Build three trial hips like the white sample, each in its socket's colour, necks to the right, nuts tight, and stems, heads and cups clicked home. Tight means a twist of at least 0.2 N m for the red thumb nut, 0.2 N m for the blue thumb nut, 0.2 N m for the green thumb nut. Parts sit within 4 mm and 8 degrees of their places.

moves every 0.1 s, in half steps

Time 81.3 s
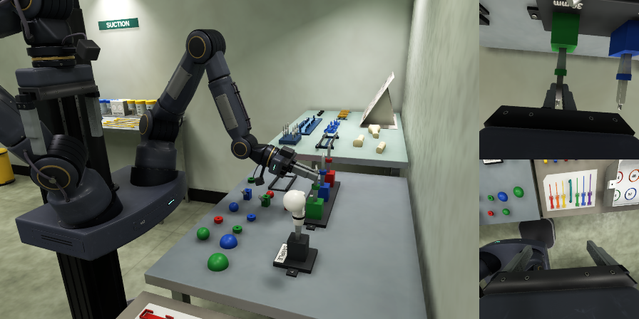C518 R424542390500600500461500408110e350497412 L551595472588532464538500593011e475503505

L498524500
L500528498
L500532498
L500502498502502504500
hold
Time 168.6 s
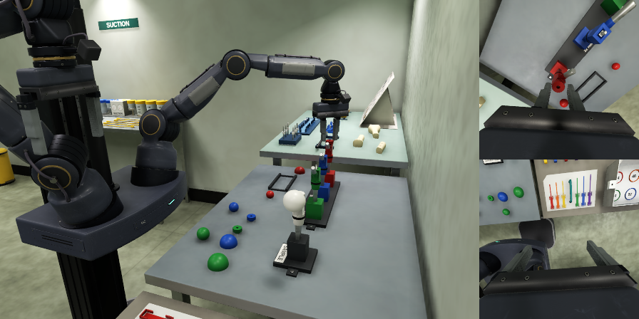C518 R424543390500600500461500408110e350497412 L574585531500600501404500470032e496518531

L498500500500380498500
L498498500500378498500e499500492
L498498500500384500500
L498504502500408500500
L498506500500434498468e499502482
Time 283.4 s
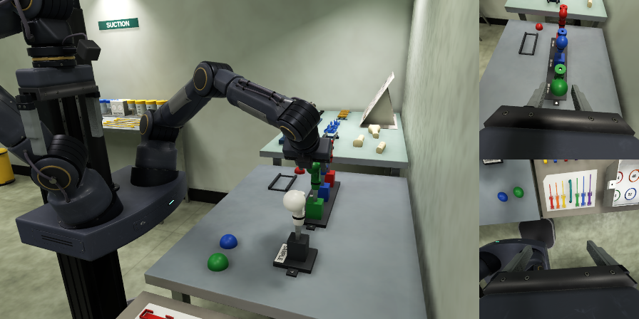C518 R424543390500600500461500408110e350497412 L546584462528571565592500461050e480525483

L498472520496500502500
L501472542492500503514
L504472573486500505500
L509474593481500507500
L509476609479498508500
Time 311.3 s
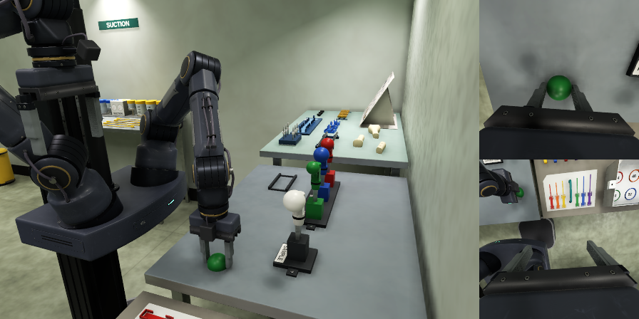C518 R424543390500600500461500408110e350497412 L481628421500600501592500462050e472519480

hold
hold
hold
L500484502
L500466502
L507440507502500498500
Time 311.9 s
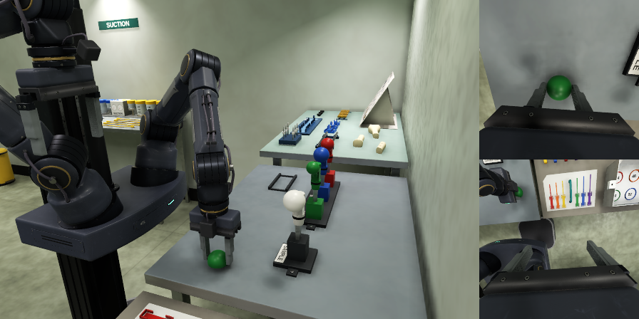C518 R424543390500600500461500408110e350497412 L481625421500600501592500462050e472517482

L519418514506500498500
L540404523512500495500
L561404535521500492500
L579412545529500488500
L592420552533500487500
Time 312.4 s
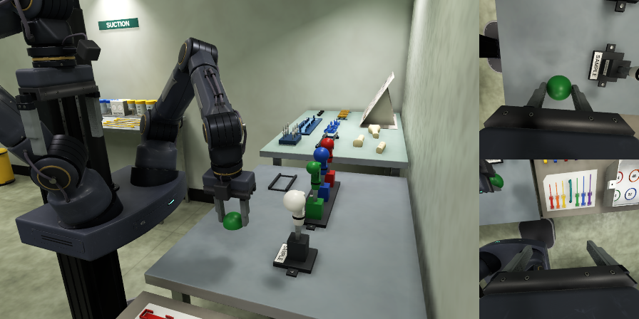C518 R424543390500600500461500408110e350497412 L494602428506599515592500462050e470511487

L598432554535500485500
L604440557536500483500
L606444559536502483500
L607446561537502485500
L603450561535500485500
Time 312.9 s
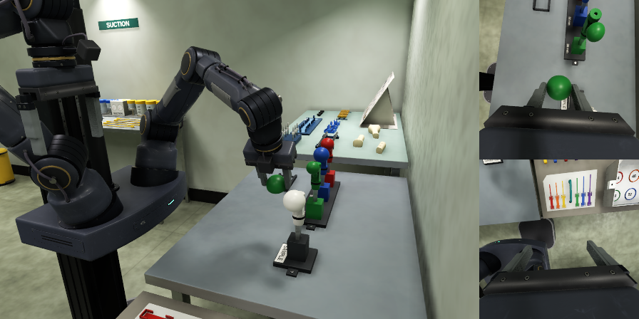C518 R424543390500600500461500408110e350497412 L522585443519587546592501461050e473517483

L603454563536500483500
L589466559529500486500
L570482552523500490500
L545498540515502493500
L522508524506502496500
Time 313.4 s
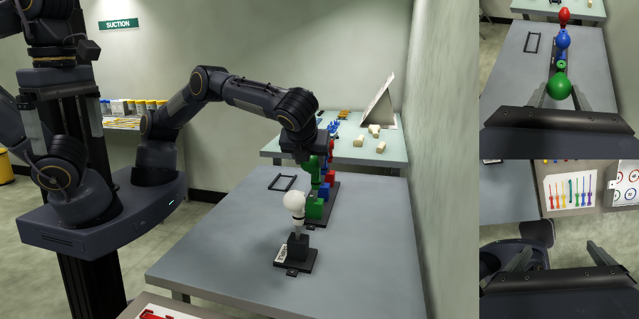C518 R424543390500600500461500408110e350497412 L543579457527571565592501461050e478527479

L507506513
hold
hold
hold
L498500504500500498500
L498502506
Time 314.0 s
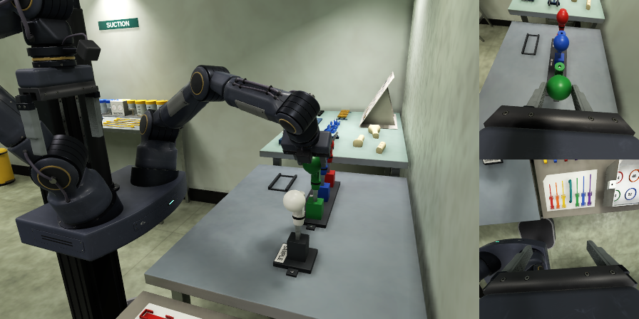C518 R424543390500600500461500408110e350497412 L544580458528570566592500461050e479527480

L497502508500500498500
L501504510
L501506510
L503506510
L503506510
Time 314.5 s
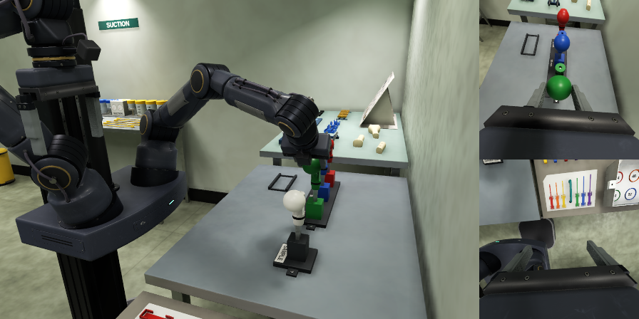C518 R424543390500600500461500408110e350497412 L544581460528570566592499461050e479526481

L501506510
L501506510
L501506510
L501506510
L501506510
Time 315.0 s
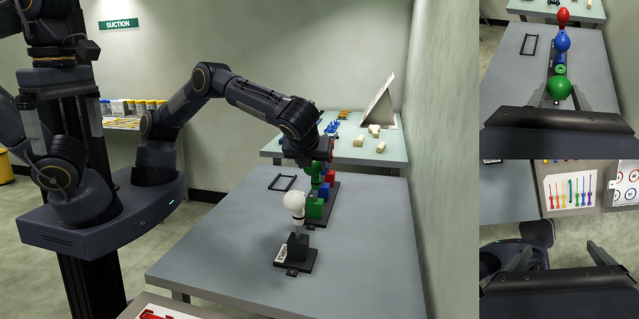C518 R424543390500600500461500408110e350497412 L545583462528570566592499461050e479525482

L503506510
L503506510
L503508512
L505512514
L507516517
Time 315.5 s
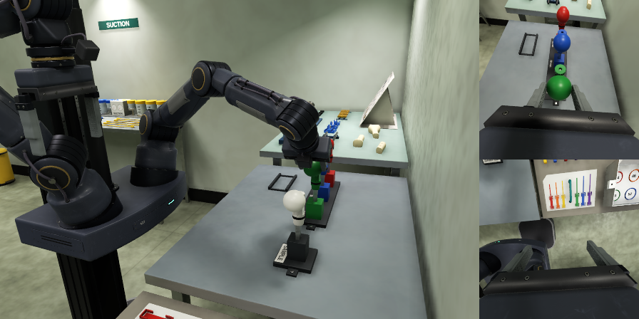C518 R424543390500600500461500408110e350497412 L546584462529570565592499461050e480524482

L506518521
L508522523
L510524527
L512528529
L512530531
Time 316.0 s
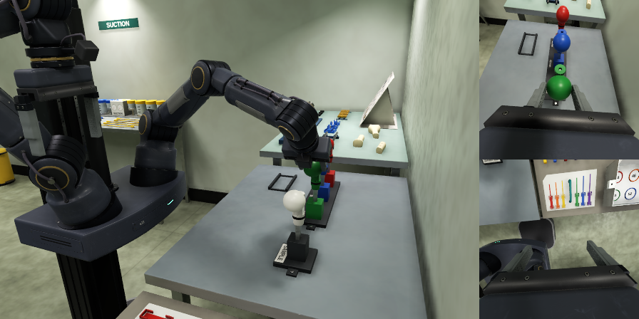C518 R424543390500600500461500408110e350497412 L546584462529570565592498461050e480524483

L500500504500500500500
hold
hold
hold
hold
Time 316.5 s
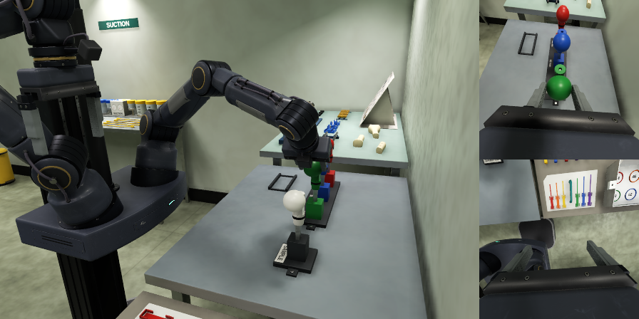C518 R424543390500600500461500408110e350497412 L546584462529570565592498461050e479524483

hold
L500500506502498500516
hold
L500498504
hold
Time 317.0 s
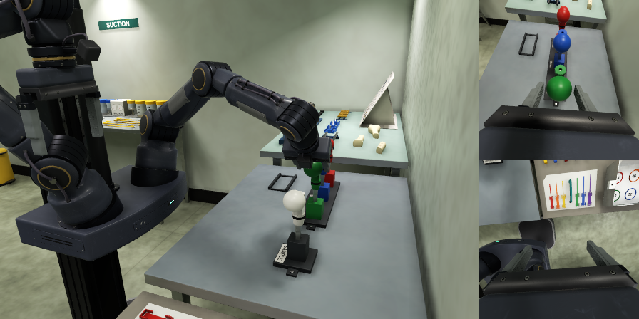C518 R424543390500600500461500408110e350497412 L546584463528570566592499461061e480525482

L498498502
hold
hold
hold
L498488500
L494476500498500502500
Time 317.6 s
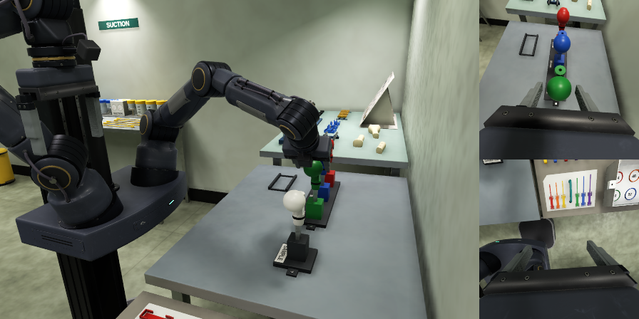C518 R424543390500600500461500408110e350497412 L546583462528570566592499461066e479525482

L482458501496500502500
L466444503492500503500
L439442509483500507500
L418446515475500510500
L408452521473500512500
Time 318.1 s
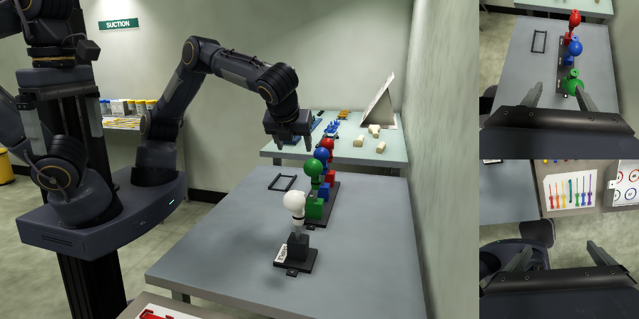C518 R424543390500600500461500408110e350497412 L531569464524580555592499461066e473509492

L408460523475498512500
L418470521479498510500
L434478519483498509500
L455486514490500505500
L473494512
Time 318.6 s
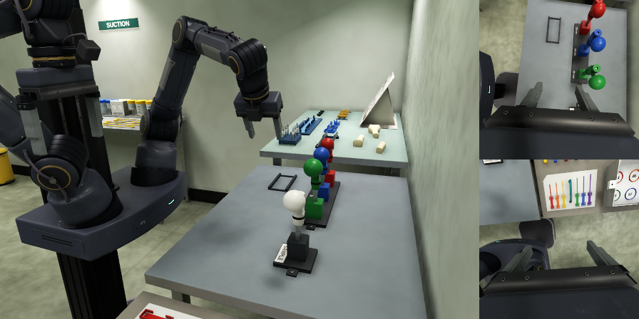C518 R424543390500600500461500408110e350497412 L514563468519589542592499461066e464495509

L485498507
hold
hold
hold
hold
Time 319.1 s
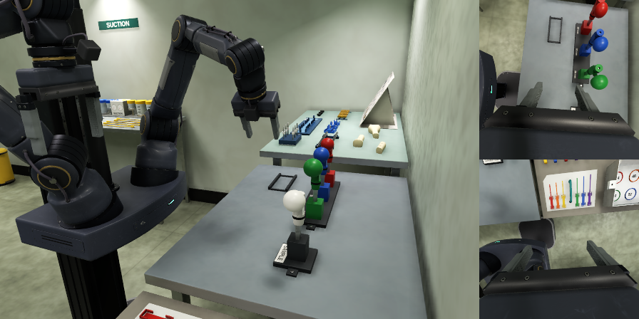C518 R424543390500600500461500408110e350497412 L513563469518589542592499462066e463494510

hold
hold
hold
hold
hold
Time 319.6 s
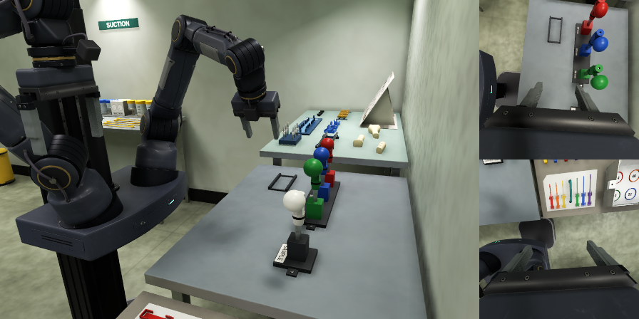C518 R424543390500600500461500408110e350497412 L513563469518589542592499462066e463494510

done
